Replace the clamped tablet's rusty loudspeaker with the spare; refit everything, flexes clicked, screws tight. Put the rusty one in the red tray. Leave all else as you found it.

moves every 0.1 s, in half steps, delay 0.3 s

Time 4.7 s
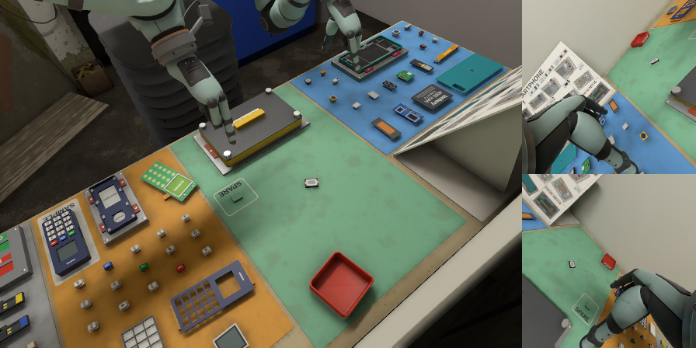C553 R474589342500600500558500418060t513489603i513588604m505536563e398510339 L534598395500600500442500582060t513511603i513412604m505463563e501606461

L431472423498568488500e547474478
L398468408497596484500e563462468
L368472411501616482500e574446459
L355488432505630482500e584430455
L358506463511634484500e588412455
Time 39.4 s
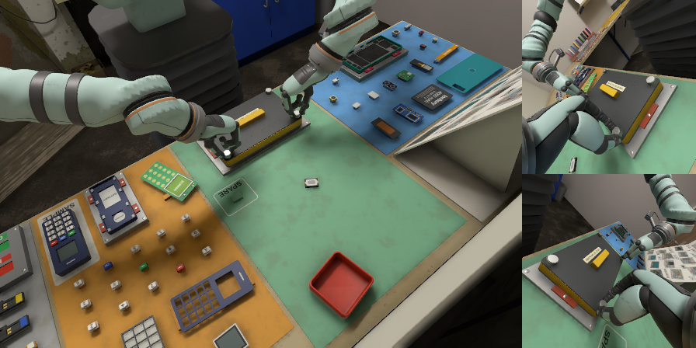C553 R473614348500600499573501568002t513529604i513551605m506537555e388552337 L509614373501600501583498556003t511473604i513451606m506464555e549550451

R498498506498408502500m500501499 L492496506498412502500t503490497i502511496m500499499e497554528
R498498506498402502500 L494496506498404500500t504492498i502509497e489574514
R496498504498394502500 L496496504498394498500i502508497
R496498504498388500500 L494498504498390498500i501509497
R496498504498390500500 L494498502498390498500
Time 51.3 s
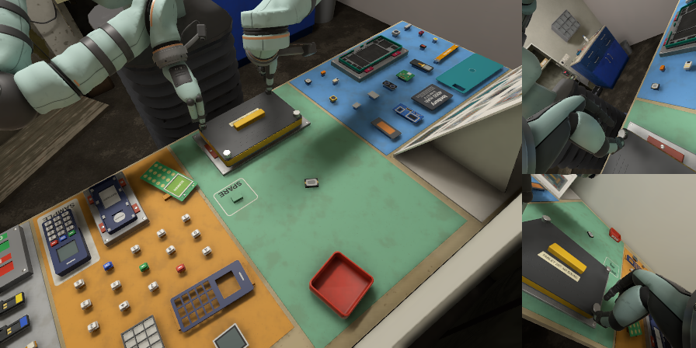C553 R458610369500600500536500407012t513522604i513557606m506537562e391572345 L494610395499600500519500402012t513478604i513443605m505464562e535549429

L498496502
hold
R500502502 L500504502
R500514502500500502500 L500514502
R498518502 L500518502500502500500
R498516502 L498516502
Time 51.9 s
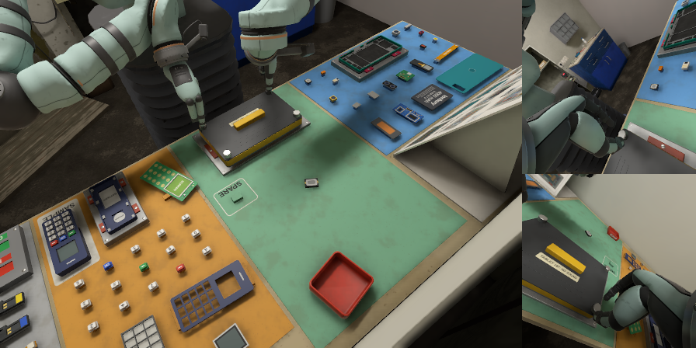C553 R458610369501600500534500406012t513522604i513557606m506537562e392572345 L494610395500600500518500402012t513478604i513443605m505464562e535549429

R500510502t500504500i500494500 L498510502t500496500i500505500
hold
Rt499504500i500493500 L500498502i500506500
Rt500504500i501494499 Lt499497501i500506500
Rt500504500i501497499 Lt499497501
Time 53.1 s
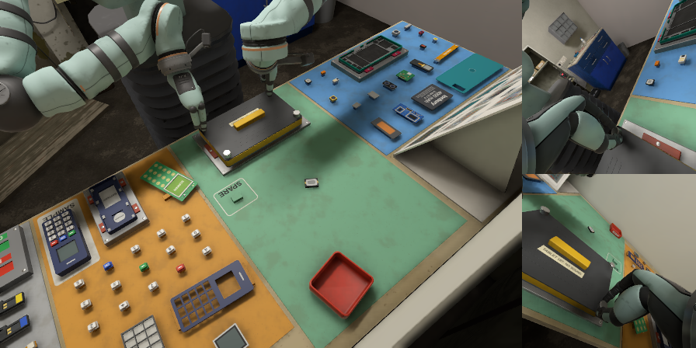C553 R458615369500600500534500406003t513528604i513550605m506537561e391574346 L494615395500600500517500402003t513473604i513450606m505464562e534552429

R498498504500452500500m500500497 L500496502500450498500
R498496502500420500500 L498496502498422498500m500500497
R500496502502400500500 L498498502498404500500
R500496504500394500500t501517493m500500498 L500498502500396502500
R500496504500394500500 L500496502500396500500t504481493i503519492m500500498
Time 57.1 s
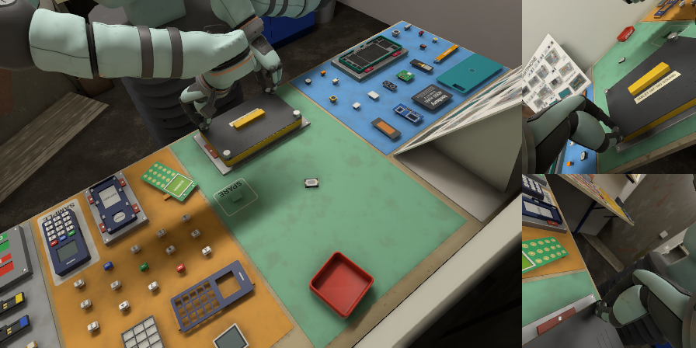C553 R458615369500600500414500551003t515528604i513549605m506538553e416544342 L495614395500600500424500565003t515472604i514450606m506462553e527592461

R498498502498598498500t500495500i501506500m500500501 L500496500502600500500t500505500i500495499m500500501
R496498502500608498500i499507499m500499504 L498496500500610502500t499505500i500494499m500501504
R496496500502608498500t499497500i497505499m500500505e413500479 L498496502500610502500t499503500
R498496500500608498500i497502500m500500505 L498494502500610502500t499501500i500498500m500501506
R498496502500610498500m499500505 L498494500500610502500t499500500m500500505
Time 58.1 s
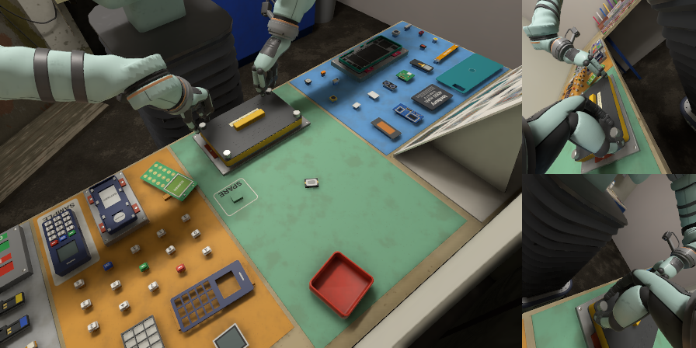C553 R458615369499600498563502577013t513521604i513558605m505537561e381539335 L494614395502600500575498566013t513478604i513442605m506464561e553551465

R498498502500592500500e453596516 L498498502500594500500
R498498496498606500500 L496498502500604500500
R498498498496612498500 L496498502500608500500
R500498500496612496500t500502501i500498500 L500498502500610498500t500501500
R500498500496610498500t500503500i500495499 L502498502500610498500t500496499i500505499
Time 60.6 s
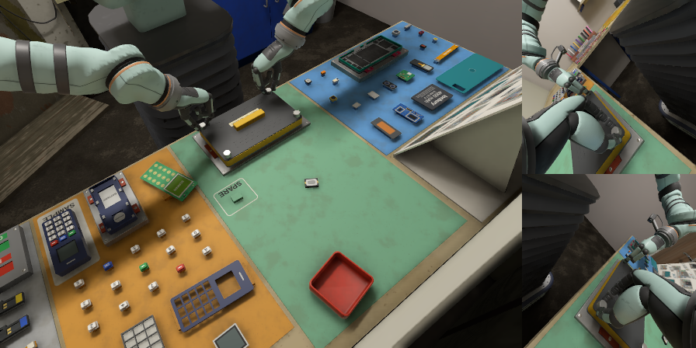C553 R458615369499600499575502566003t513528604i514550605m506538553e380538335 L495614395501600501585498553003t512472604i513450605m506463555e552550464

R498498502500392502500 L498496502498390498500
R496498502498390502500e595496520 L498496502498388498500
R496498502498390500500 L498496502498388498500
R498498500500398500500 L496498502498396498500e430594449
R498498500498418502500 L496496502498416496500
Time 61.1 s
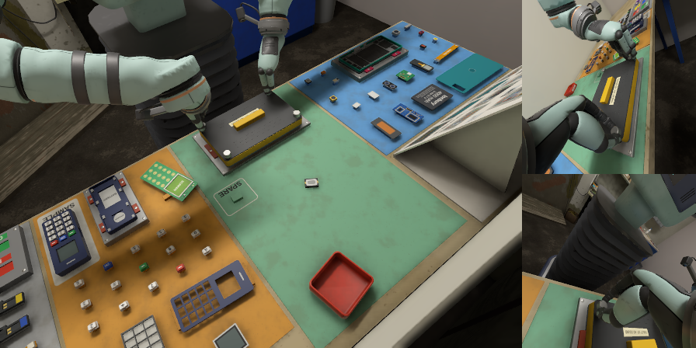C553 R458615369500600500472500596003t512528604i514550605m506538553e403545338 L495614395500600502490498599003t512472604i513450605m506462553e547568466

R496498502498442500500 L496496500500442496500
R498498500498472500500 L496496500500472496500
Rt503510497i501489496
hold
hold
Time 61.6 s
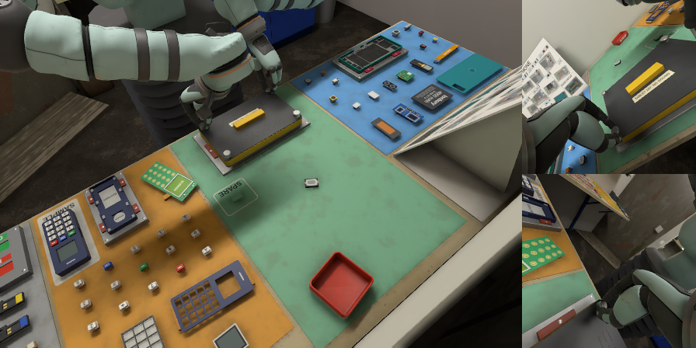C553 R458615369500600500414500550003t513528604i514550605m506538553e416544342 L495614395499600500424499565003t513472604i513450605m506462553e532587458

R498498500500504500500t501506498i501493497 L496496500500504500500t502493498i501508498
R498498500500510500500t500501500i501499500 L496496502500510500500t500499500i500501500
R498498500500530500500t499499500i500501500 L498496502500530500500t500501500i500499500
R498498502500554498500t500498500i500501500 L498496500500554500500t500502500
R498498502500580498500i500502500 L498496500500580500500t500502500i500499500
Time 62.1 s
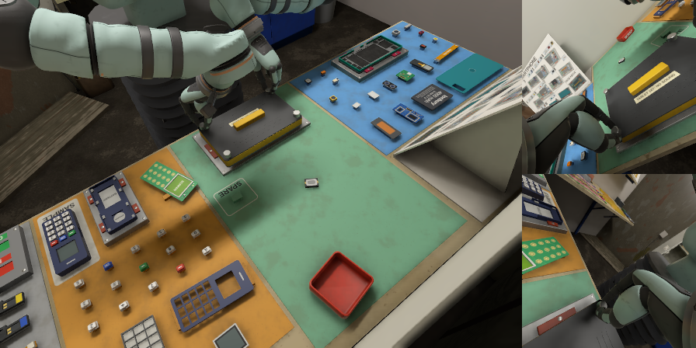C553 R458615369499600500414499552004t513527604i513550605m506538553e416544342 L495614395500600500425500566003t513472604i513449606m506462553e532586458

R496498502500600500500t501497500i500503500e431504477 L498496500500600500500t500503500i500498500
R498496500500608500500t501497500i500503500 L498494500500608502500t500504500i500495499m500500502
R498496500500608498500i500503500m500500501 L498494500502612502500t500504500m500502504
R498496502500610498500i500503500m500499505 L498496502500612502500i500497500m500501506
R498498502500610498500m500498506e420484489 L498494500500610502500
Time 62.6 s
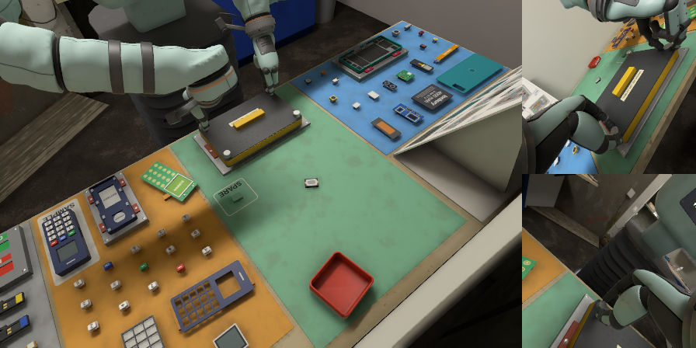C553 R458615369499600499458500591008t512525604i513553605m506538553e405545338 L494615395501600501473500596007t513474604i513447606m506462553e545571466

R498498500500606498500i499502500m500499506 L500494500500606502500m499500505
R500496498500604498500t499499500m499500505 L502496498500602502500m499500502
R500496500500594498500 L502496498500592504500m500500502
R498496506502582498500t500499501e468498501 L498496500500584504500m500499502
R498496508502580500500e452560510 L496496502500584502500
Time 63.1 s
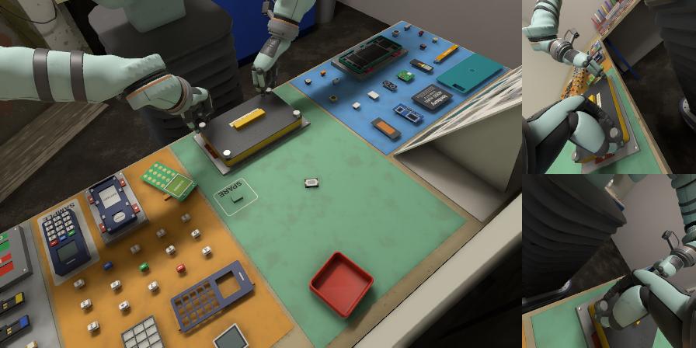C553 R458615369499600499556502583011t513523604i513556605m506536559e383541335 L494614395502600501570498571012t513478604i513442605m506464560e553549466

R498498502500592500500e455594518 L496498502500594500500
R498498496496606498500 L498498502500604500500
R498498496496612498500 L498498502502608498500
R500496500498612498500t500501500i500498501 L500498502502608498500i500501500
R500498502498610498500t500505499i500497500 L500498502500610498500t500496499i500505499m500500499
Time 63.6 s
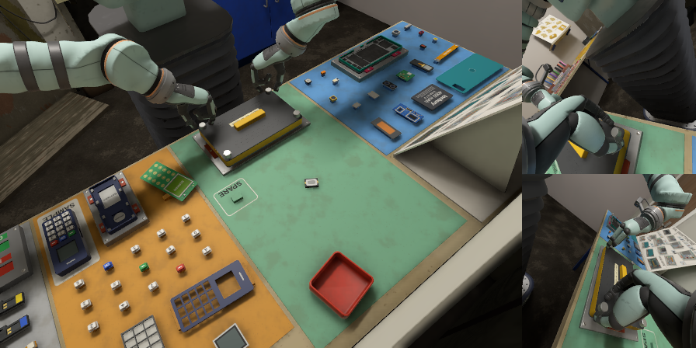C553 R458614370498600501599502512013t513521605i513558605m505536562e372547337 L494614395500600500600500494013t513478604i513442605m505463562e549550452

R500498502496606500500t500504500i500498500 L500498502500606498500t500498500i500503500m500501500
R500498502496588500500t500505500i501494500e571566535 L500498502500588498500t500496500i500505500
R500498504496562500500t500504500m500500501 L500498502500564498500i500504500
R500498504496530502500t500505500i501494500 Lt500497500i500505500
R500498504498500502500t500502499i500497499 L500498502500498498500t500497500i500504500
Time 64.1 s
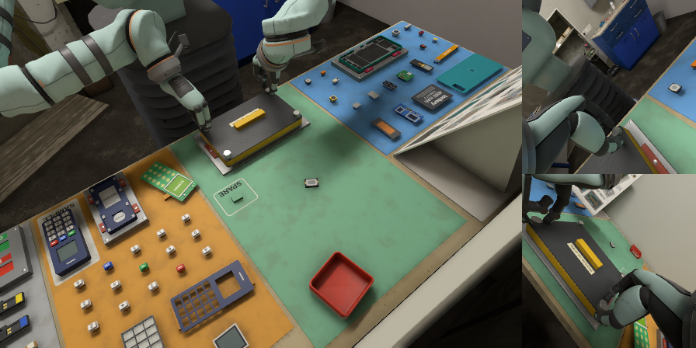C553 R458615369500600502561501420009t513525604i513556605m505536562e383571344 L494614395499600500546500411009t513476604i513446605m505463562e538549432

R500498502498468502500t501507498i501492497m500500499 L498498502500468498500t500497500i500500499
R498498500500442502500t501512496i501488495m500500497 L498498502500442500500t500499500i500504499
R500496502500418502500t501513495i502487495e439436464 L500498502500418500500t501494498i502509497m500500498
R500496502500398500500m500500497 L500498502500400500500t501489496i502513496m500500497
R500494502502390500500t501513496m500500497 L500498504500392500500t501488496i502513495
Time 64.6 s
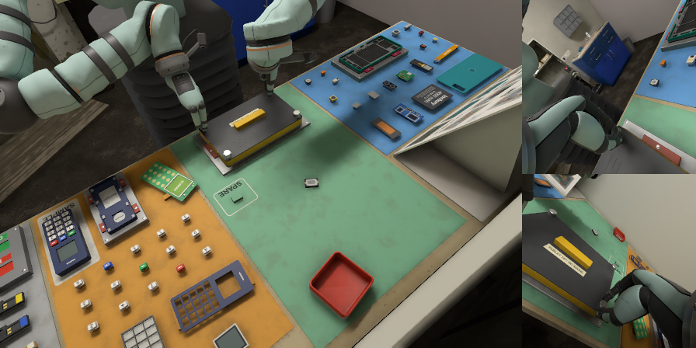C553 R458615369500600500546500411003t513528604i513551605m505536562e387575346 L494614395500600500530500404004t513473604i513449606m505464563e535549429

R500494502502390500500 L500496504498390500500t502488496i502513495m500500497e543502580
R500496504502390500500t501512496m500500497 L500496502498392500500t502487496i502512496m500500497
R500496504502394500500 L500496502498396500500
R498494504502404500500e543408480 L500496502498404502500m500500497
R500496500502414500500t503512496m500500498 L500496502498412502500
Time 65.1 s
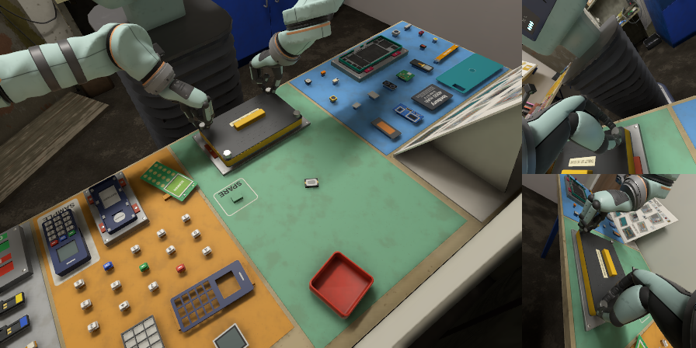C553 R458615369498600499600502493002t513529604i513551605m505536558e371551337 L494614395501600500597499476003t512473604i513451605m505464559e548550450

R500496500500416500500e538492497 L500496504500412500500
R498496502500408500500 L498496504500408498500m500500498
R498496504502398500500m500501498 L496496504500402500500e500534542
R498496504502394500500 L498496502498396500500
R498498504502392500500 L498496502498392500500t504488496m500499498
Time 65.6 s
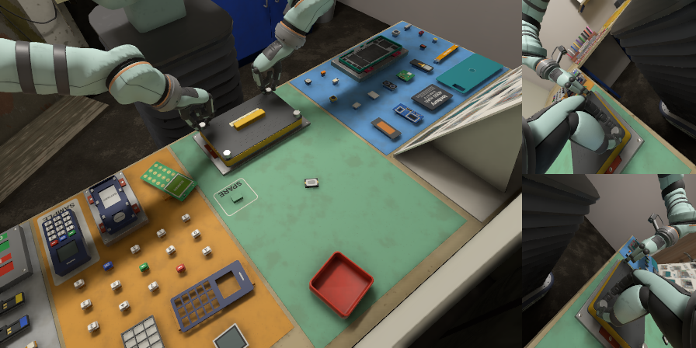C553 R458615369499600498569502572002t513529604i513551605m505537555e381541335 L495614395501600501580499560002t512472604i513450606m505464556e553547464

R496498504502390500500 L498496502496390498500
R496496504500390500500e593498520 L498496502498388498500
R496498502498390500500 L498498504498388498500
R496498502498396502500 L496498504498394496500
R498498502498416502500 L494498502498414496500
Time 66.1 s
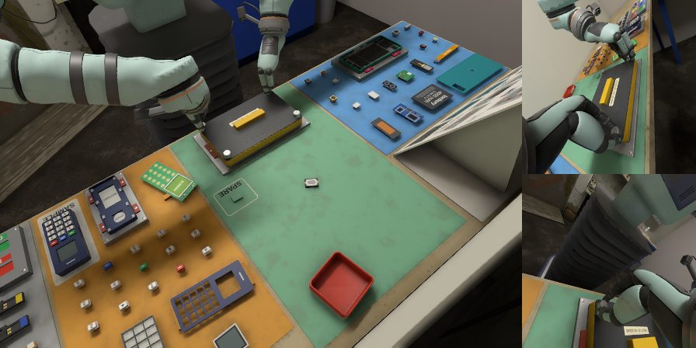C553 R458615369500600500474500597003t512529604i513550605m505537553e402545337 L495614395500600501492499600003t513472604i513450606m505463553e548567466

R498498502498440500500 L494498500500438498500
R496498502498468500500 L496498500500468498500
hold
hold
R498496500498504500500t502512496i502490497 L496496502500504498500t501490497
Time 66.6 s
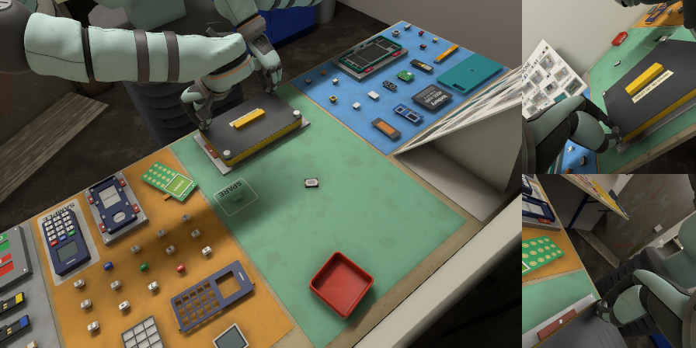C553 R458615369500600500415500553003t513528604i514550605m505537553e415545342 L495614395499600500426499567003t514472604i513450606m505463553e534583457

R498496500500512500500t501505499i501495499 L496496502500510500500t501496499i501506498
R496498502500532500500t500499500i499500500 L496496500500530500500t500501500i500500499
R496498502498554498500i499501500 L496496500500556500500t500501500i500499500
R496498500500580498500t500498500 L498496500502582500500t500502500i500499500
R498496502500600500500t500498500i500502500e431504477 L498494500502600500500t500502500i500499500
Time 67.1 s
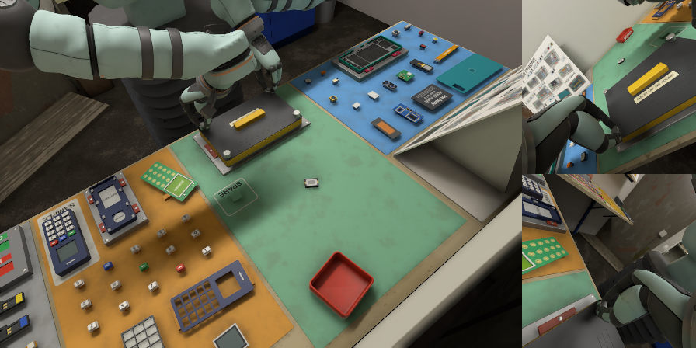C553 R458615369499600500417499555004t513528604i514551605m505537553e414545342 L495614395500600500427500569004t513472604i513449606m505463553e536582458

R498496500500608500500t501497500i500504500 L498494500500608502500t500504500i500497500
R498496500500610498500t501497500i500503500 L498496500500610502500t500505500i500494499m500500503e543412534
R498498500500610498500i500503500m500500502e411494485 L498496502500612502500t500503501i500496500m500501504
R498498500500610498500t500498500m500499506 L498496502500610502500m500501507
R498496500500606498500i500502500m500498506 L500494498500604504500m500501506
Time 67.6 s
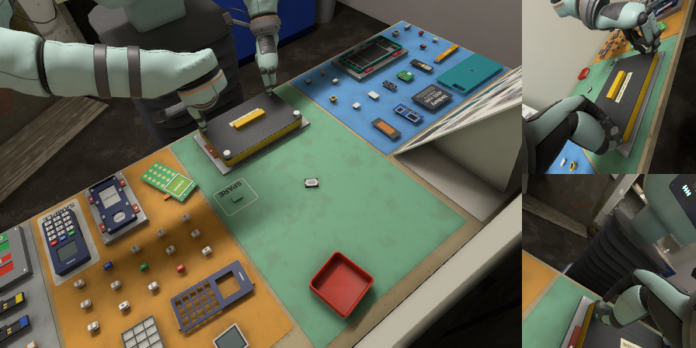C553 R458614369499600499487501599009t513524604i513554605m505537553e395545336 L494614395501600501505499600009t513476604i513446606m505463553e550560469

R498496500500602498500m500498504 L500496498500598502500m500500503
R500496500500594498500m500499503 L500496498500592502500m500500502
R498496506502584498500m500500502e470494501 L498496500500586502500m500500502
R498496508502582498500e456556510 L498496502500586502500t500501500
R498498504500594500500m500501501e457594518 L496498504502596502500
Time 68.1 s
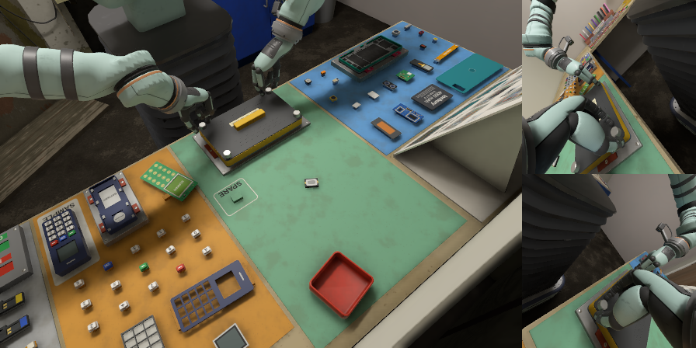C553 R458614368498600498577502564012t513522604i513557605m505535559e379538335 L495614395502600500586499551012t513478605i513442606m506464560e553546461

R498498496498606498500m500501501 L496498502502606500500m500499501
R500496496496610496500i499500500m500501501 L498496500500608500500
R500496500496612498500m500501502 L498498502500608500500t500498500i500502500
R500498502498612500500t500505499i500496499m500501501 L500498504500610498500
R500500502498606500500t500503500i500497500e575580535 L502498502500606498500t500495500i500504500
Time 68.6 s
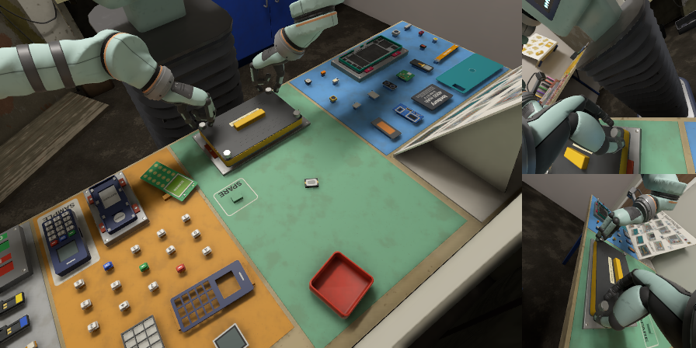C553 R458614369499600501598502481012t513522604i513557605m505536561e372558339 L494614395500600500593500463013t513479605i513442606m506464562e545549443

R500498502496588500500t500504500i500496500 L500498502500588498500t499494500i500506500
R500498504496564500500t500503500i500497500 L500498502500564496500t499494500i500506500
R500498504t500504500i500496500 L498498502500532496500t500497499i500503499
R500498504498498502500i501496500 L498498502500500498500t501494498i501505498m500500499
R500496502498470502500t500502500i501496500 L498498502500468500500t501489496i502510496m500500497
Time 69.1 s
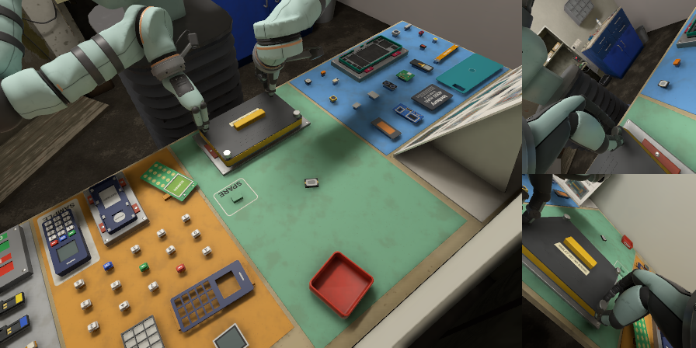C553 R458614369501600501543501410007t513525604i513554605m505537562e388577347 L494614395499600500527500404006t513474605i513447606m506463563e535548428

R498496502500444502500t500504499i500496499e459456472 L500496502500442500500t501486495i502513495
R498496502500416500500t501509497i501491497m500500498 L500496502500416500500i502512496m500500497
R500496502500398500500t501513496i502488495m500500497 L498496504498398500500m500500497
R500496502500390500500t501512496 L498496504498392500500
R500496502502388500500t501513496i502487496m500500497 L500496504500392500500m500500497e543502578
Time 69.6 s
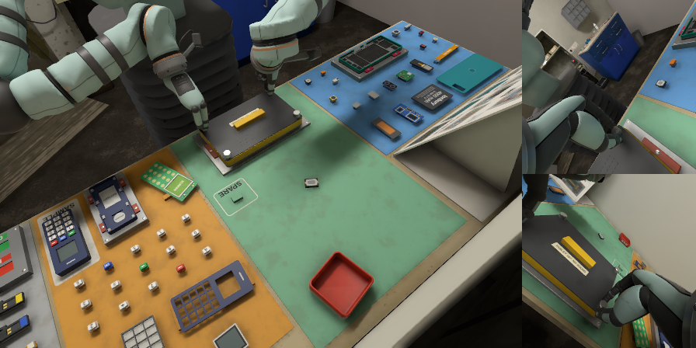C553 R458614369499600500556500417004t513527604i513552606m505537562e384573345 L494614395500600500541500409003t513472604i513450605m506463560e537548430

R500494504502390500500i502487496 L500496504500392500500
R498494504502394500500m500500497e517406477 L498496502500394500500
R498496504502404500500 L498494502498402502500m500500498
R500496500502412500500 L500494502498408500500
R500496500500412500500m500500498 L500494502498410498500
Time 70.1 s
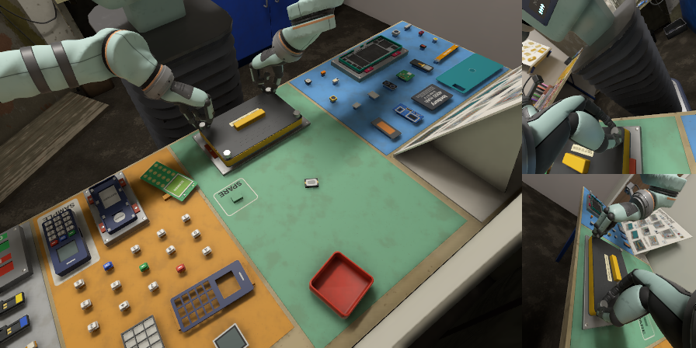C553 R458615369499600499600501504002t512529604i513551605m505537558e371552337 L494614395501600501599499485003t512472604i514451605m506463556e549549450

R498496502502408500500 L498496502498408500500m500500498
R498496504502402500500 L496496504498406502500e500538544
R498498504502396500500t502512496m500500498 L496496504500398500500
R498498504502390500500 L498496502498390500500
R496498504500390500500 L498494502496388498500t504488496m500499499
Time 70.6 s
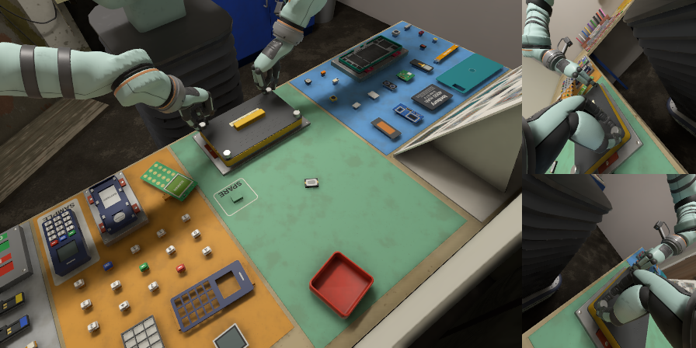C553 R458614369499600499561502579002t512529604i513551605m505537555e381541335 L495614395501600501573498568003t512472604i514450605m506463554e553545464

R496498504498390500500 L498496502496388498500
R496498502498390502500 L498496502498388498500
R498498502498396502500 L496496502498396498500
R498498502498414500500 L496496500498414496500
R496498502498438500500 L496496500500438496500
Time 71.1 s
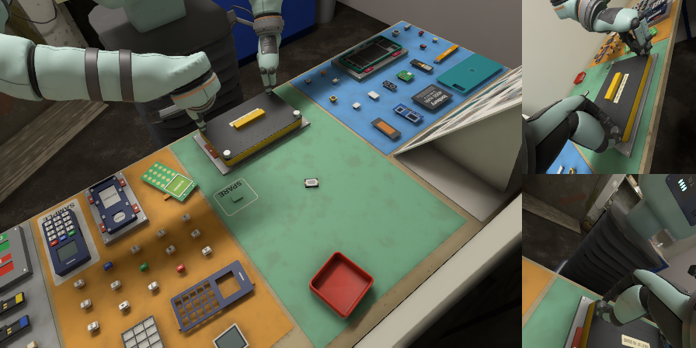C553 R458615369500600500465500594003t512528604i513550605m505537553e402546338 L495614395499600501481499598003t513471604i514449605m506462552e548566466

R498498502498468502500 L496498500500468498500
hold
hold
R496498500500504498500t502512496i502489496 L496496500500504498500t502489497i501511496
R496498500500510498500t501506498i501495498 L498496500500510498500t501495499i501505499
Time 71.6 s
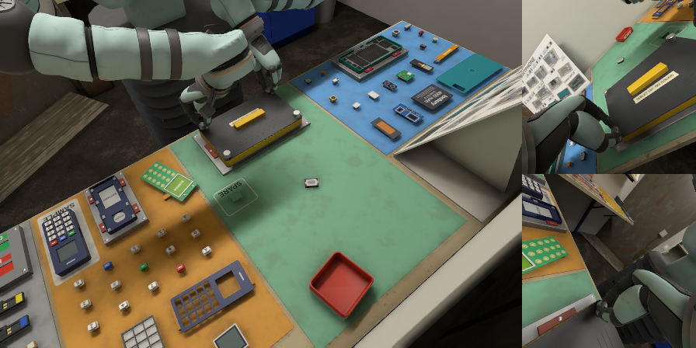C553 R458614369499600500413500550003t513528604i513550605m505537553e416545342 L495614395500600500423500564003t513471604i514449605m506462552e534583456

R498498500500530500500t500499500i500501500e488496494 L498496502500530500500t500501500i501500500
R498498502500554500500 L498496502500554500500i500499500
R498498502500580500500t500498500i499502500 L498496500500580500500t500502500i500498500
R496496500500600500500t501498500i500502500 L498496500500600502500t500502500i500498500
R496496500500608498500t501497500i500504500 L498494500500608502500t500504500i500496500
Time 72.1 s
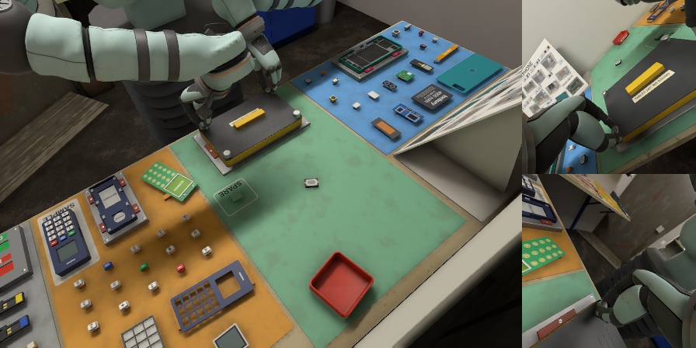C553 R458614369500600500423500564005t513527604i514551605m505537553e412545341 L495614395500600500435500576005t514472604i514448606m506462552e539578459

R498496502500610498500t501496500i500505500m500500502 L498494500500610502500
R498496500500608498500t500497500m500499506e417492485 L496494500500608502500t500503500m500501504
R500496500500604498500m500499507 L498494500500606502500t499502500m500501505
R500496500500602498500m500499506 L500496500500602502500i499499500
R498496500500602498500m500500504 L502496498500598502500m499500505
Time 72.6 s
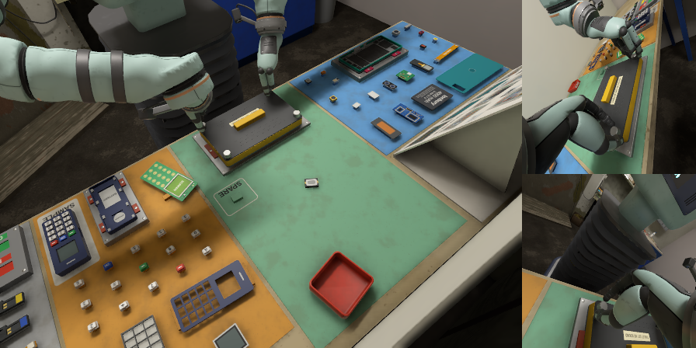C553 R458614369499600499508501600011t513523605i513556605m505537554e390545335 L494614395501600501525499597011t513476604i513444605m506462552e552556469

R498496500500596498500 L500496498502594502500t500501500m499500505
R498496504500586498500e468496501 L496494502502590502500
R498496508502584498500e454556510 L498496502500588502500m500500503
R500496504500596498500e457594520 L498498502500596502500
R500496496498608500500 L498498502500606500500
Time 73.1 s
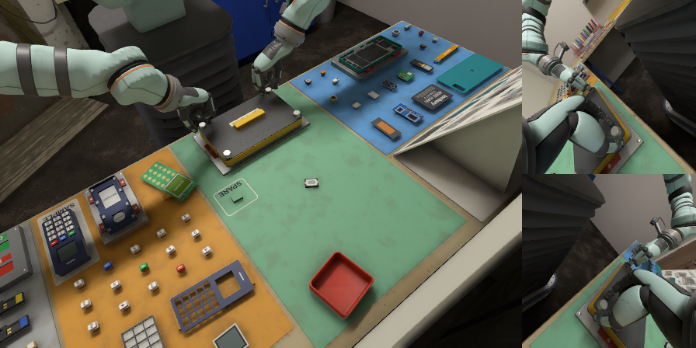C553 R458614369499600499585502552012t513522604i513557605m506536562e376539335 L494614395501600500593499537012t513478604i513443606m505463560e552546458

R500496496498612498500 L498498502500610500500
R500498500496612498500 L498498502502610498500i500502500
R500500500496610498500t500505499i500496499 L500498502500610498500t500495499i501506499m500500499
R498498502496606498500t500503500i500497500 L500498502500606498500t500498500i500503500m500500501
R498498504496588500500t500504500i500496500e568568537 L500498502500588498500t500496500i500505500m500500501
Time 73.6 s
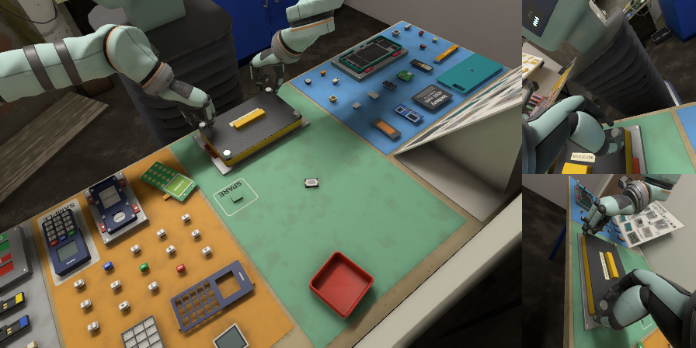C553 R458614369499600501592502461012t513522604i513557605m506536562e375563340 L494614395499600500584500445013t513478604i513442606m505463562e543549439

R500498504496564502500t500503500i500497500 L500498502500564496500i500504500m500500501
R500498504498530502500t500504500i500496500 L500498502500530498500t500497500i501505500
R500498502498498502500i500496500 L500496502500498498500t500497500
R500498502498468502500t499504500i499501500 L500498502500468498500t500498500i500501500
R500496502500444500500t500504499i500496499 L500498502500444500500t500496499i500506498m500500499
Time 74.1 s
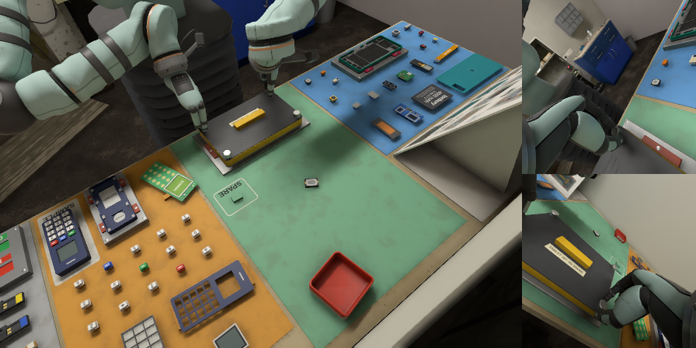C553 R458614369500600500539500408006t513526604i513553605m506536562e388577348 L494614395500600500522500403006t513475604i513448605m505463563e535548428

R500496500502418500500t500509497i501491497m500500498 L500498502500418500500t501491497i501511496m500500497e534502543
R500496500500398500500t501512495i502487495m500500497 L498498502500398500500t502487496i502514495
R500494502500390500500e437412468 L500496502498392500500m500500497
R500494502502388502500t501513496i502487496m500500497 L500496502498392500500t502487496m500500497
R500494504502390500500m500500497 L500496504500392500500
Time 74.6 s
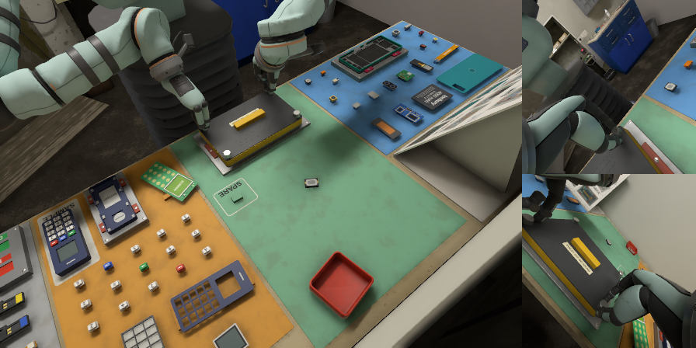C553 R458615369499600500570501428003t513528604i513552605m506536562e380570343 L494614395500600500557500418004t512474604i513450605m505463562e539548433

R500494504502394498500 L500496504500394500500t503487496m500500497
R500496502502402500500m500500497e539412480 L500496502498402500500
R500496500502412500500 L500496502498408500500
R500496500500412500500e538494497 L500496504498410500500m500500498
R500496502500408500500m500500498 L498496504498408500500
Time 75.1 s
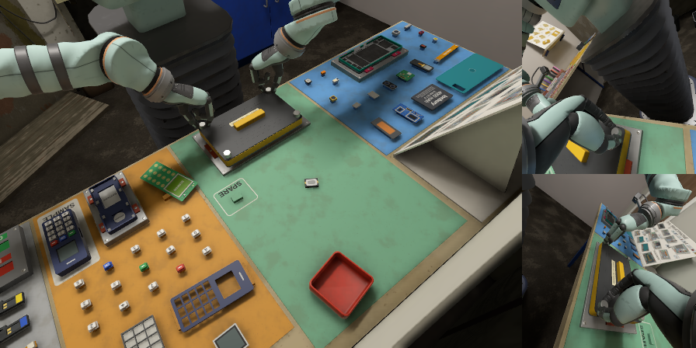C553 R458614369499600499597501523002t511529604i513551605m506536557e372548336 L494614395501600501600499505003t511473604i513451605m505463558e550548453

R498496504502402500500 L496496504500406502500e502536542
R498498504502398500500 L496496504498402502500m500500498
R498498504502396500500t502512496m500501499 L500498504498396498500
R498498504500394502500 L498498502498390498500
R498498504500392502500e595498518 L498496502496388498500
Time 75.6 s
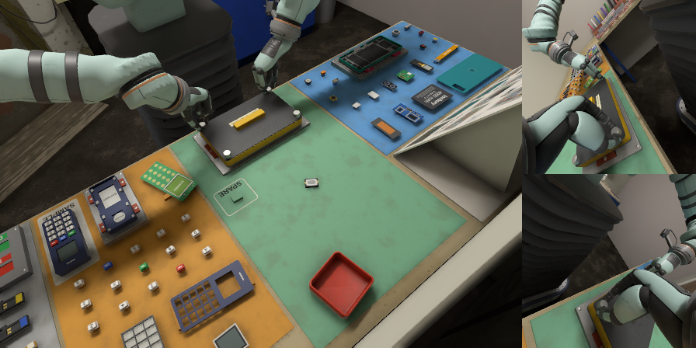C553 R458614369500600499536501593002t512529604i513551605m506536554e388546335 L494614395500600502553498585003t512472604i513450605m505463555e553551468

R496498502500390500500 L496496502496388498500
R496498502498394500500 L496498502498394498500
R498498502498412502500 L496498502498412498500
R498498502498436502500 L494496502498434496500
R498498502498466500500 L494496500500466496500
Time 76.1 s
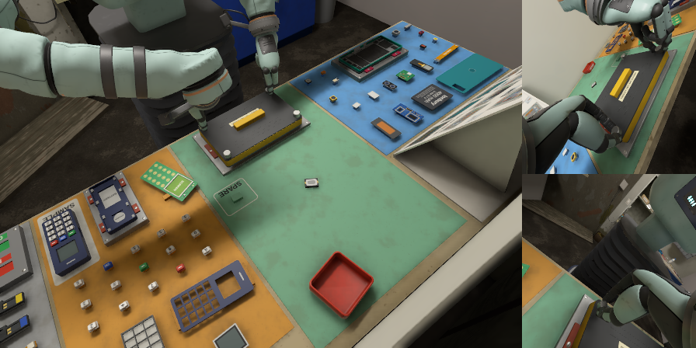C553 R458615369500600501439500580003t512529604i513550605m506537553e410546340 L495614395499600501454499589003t513472604i513450606m505463553e542574460

L496498500500490498500
L496498500
hold
Lt502490497m500499499
R496496500 L496496500t502489497i502514495
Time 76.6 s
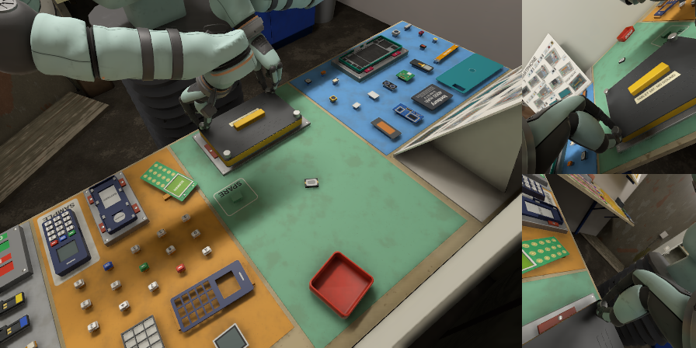C553 R458614369500600500413500550003t513529604i513550605m506537553e416545342 L495614395500600500423500564003t513472604i513450605m505463553e535582455

R496494500 L496494500
R498494502 L496492500t502489496
R498494502
L496494502
hold
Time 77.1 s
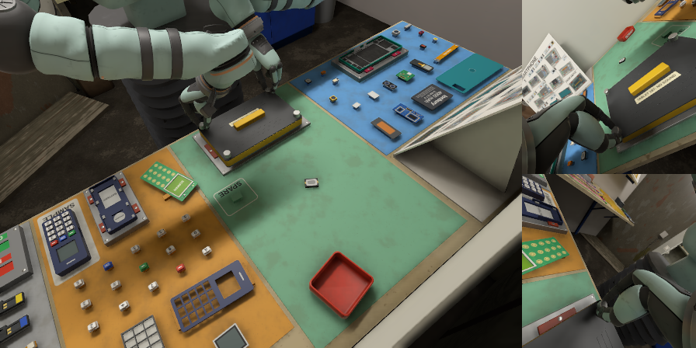C553 R458614369499600500413500550003t513529604i513550605m506537553e415545342 L495614395500600500423500564003t513472604i513450605m505462553e535582455

hold
Lt501493498i502510497
Lt501494498i502509497
Lt501496499i501507498m500500501
R498496502
